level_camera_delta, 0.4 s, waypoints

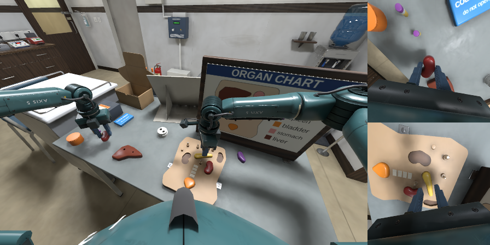R 84 424 302, 0 100 1, -4 -1 100, 29. L -367 421 387, 0 100 1, 94 0 35, 31. Base. Head 0 42. Camera 493, 0 67 74, 100 0 0

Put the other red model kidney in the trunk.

R518476501500485499515 L518469496500518501497
